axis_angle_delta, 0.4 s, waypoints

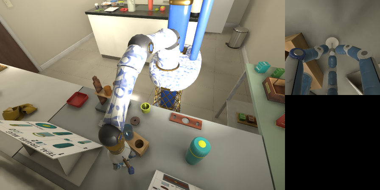R 676 -35 52, 1 0 -100, 49 -87 1, 17, tips 0 -18 145, 14 8 144, -13 8 144. Base. Camera 799 148 679, -62 -29 -73, -37 93 -5

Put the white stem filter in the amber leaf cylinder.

position: 0.0 0.0 0.0; gripper: 2.8; thumb: 0.0 -0.5 0.3; index: 0.6 0.4 0.4; middle: -0.7 0.4 0.4
base: 0.0 0.0 0.0
